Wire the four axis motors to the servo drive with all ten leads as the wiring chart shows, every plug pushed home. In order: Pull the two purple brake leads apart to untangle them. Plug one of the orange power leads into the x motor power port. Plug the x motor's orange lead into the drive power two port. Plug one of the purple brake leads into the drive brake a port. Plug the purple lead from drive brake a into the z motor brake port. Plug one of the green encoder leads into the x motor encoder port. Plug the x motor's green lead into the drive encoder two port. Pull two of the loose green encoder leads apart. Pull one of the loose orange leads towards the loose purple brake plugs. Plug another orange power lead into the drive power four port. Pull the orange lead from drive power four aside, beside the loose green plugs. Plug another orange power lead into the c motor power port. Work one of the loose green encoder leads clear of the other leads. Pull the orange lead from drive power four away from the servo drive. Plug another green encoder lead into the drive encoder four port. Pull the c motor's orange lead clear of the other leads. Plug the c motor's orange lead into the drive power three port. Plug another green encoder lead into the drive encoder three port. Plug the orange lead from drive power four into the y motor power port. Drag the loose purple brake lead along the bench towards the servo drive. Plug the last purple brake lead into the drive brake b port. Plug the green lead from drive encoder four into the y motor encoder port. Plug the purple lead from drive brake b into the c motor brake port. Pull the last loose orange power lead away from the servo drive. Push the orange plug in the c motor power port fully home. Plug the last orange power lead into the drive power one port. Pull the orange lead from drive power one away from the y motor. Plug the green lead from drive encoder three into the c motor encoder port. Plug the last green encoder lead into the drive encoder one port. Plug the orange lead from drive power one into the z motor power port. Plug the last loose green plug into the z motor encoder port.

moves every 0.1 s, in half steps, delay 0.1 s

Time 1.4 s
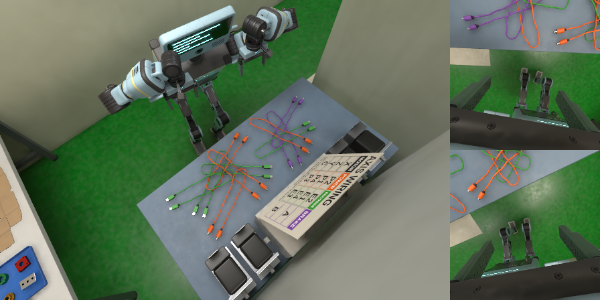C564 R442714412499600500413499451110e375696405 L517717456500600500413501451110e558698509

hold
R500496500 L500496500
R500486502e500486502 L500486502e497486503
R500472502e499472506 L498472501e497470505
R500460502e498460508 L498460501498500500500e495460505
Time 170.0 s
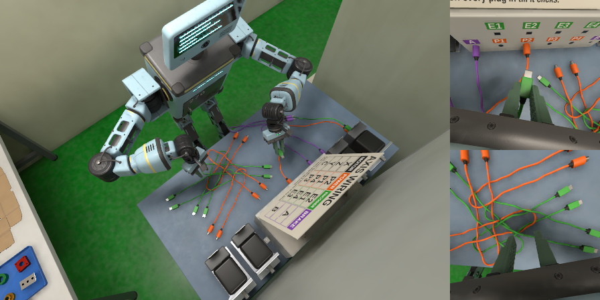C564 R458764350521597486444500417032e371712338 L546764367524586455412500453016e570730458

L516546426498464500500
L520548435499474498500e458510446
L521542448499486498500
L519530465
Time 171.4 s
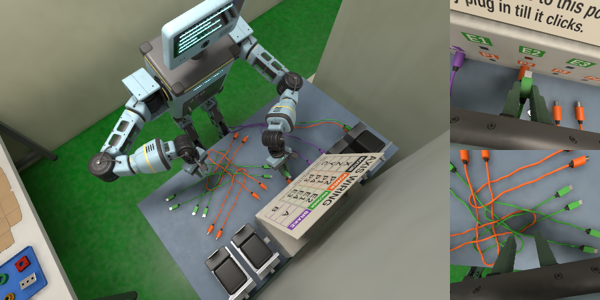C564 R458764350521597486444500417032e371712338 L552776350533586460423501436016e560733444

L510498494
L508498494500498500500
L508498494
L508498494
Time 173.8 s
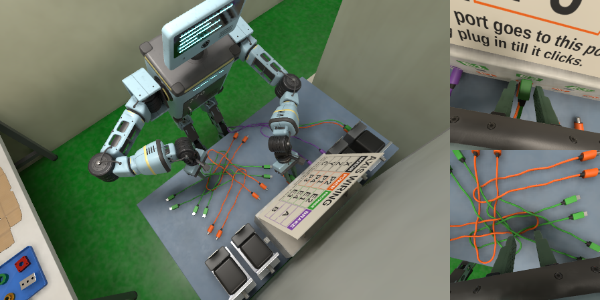C564 R460767349525596491467500406032e371714338 L558776344535585460424501436030e558732441

R521522499499438496500 L497496503
R521522499501438496500e505500497 L496488507
R521524499501436494500 L488476514
R519522497501436494500 L473460526e518480513
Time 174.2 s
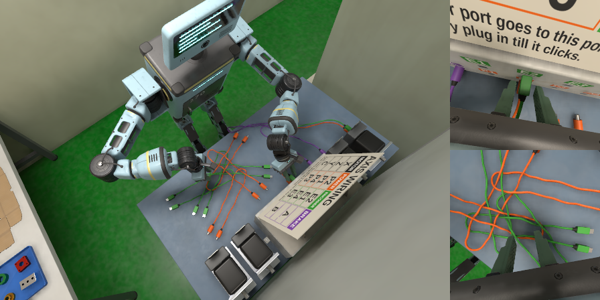C564 R465772349530595505515501401032e372715338 L557773346535584459424501436030e559732442

R519522498501434494500 L456454537
R519522498501434494500 L438466544503502503500
R517524498501436496500 L422488549507502506500
R517522498503438497500 L411510544512502509500
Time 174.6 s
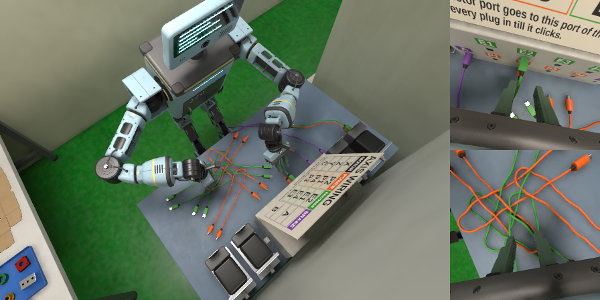C564 R469777348527594521560501420032e377718336 L544766355533586460423500436030e561730445

R513522499503444497500 L407526537517502514500e478514480
R509516498503458497500 L406534528522504518500e471514474
R506510499500472498500 L407538525524504518500e464518471
R504504499500486500500 L412540522522504518500
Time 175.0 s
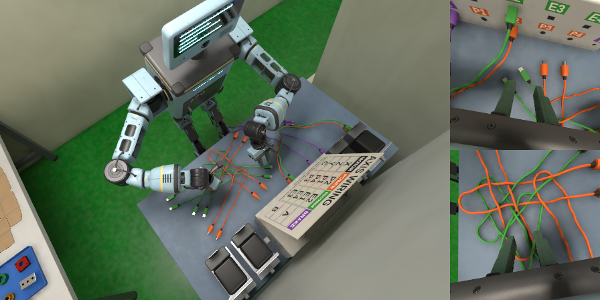C564 R471781348521593531581501442032e382720335 L526771362523593471421500438030e557732441

R500502500500496500500 L420540517520504517500
L433538506514502512500
L447536497507500506500
L465528493
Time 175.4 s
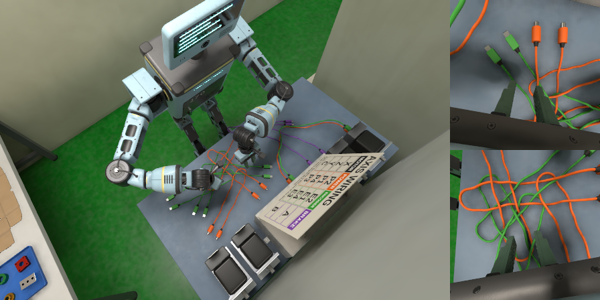C564 R471781348520593531584501445032e384720335 L509780364513598483420500440030e547738435

L481520495
L490510498
hold
hold
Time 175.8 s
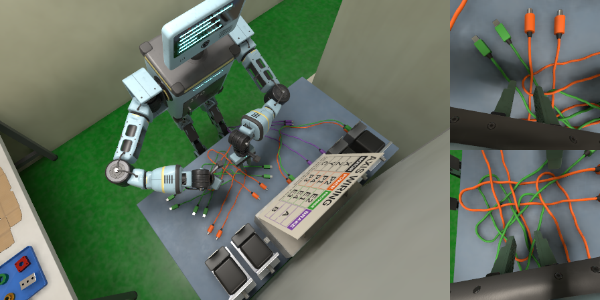C564 R471781348520593531583501445032e384720335 L506783363513598483420500440030e545740434

hold
R501506502500498500492 L500504500500502500482
R503514505500494500500 L500512500
R506526510500492500500 L500522502
R509534513500488500500 L500528502
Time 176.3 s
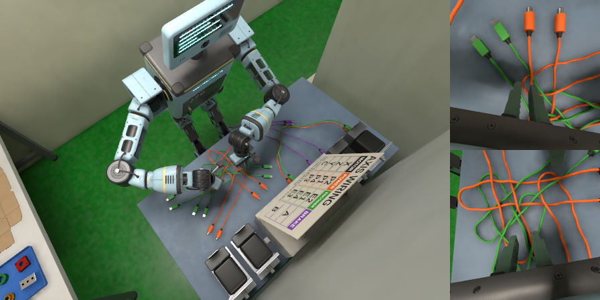C564 R472783349519593532585501447024e384721334 L506785363513598483420500440012e545740434

R511538513500486500500 L500532502
R511540513500488500500 L500534502
R507540512500490500500e519512498 L498534501
R504536507500494500500 L498532501
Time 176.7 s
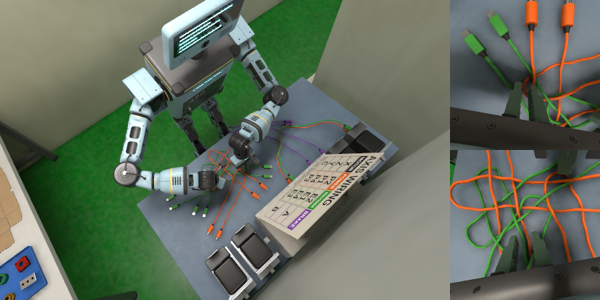C564 R474793352515593534590501456024e390725334 L505793364513598483420500440012e544745435

R503528503 L498528501e498506501
R500524502 L500524502
R500516500 L502516500
R500508500
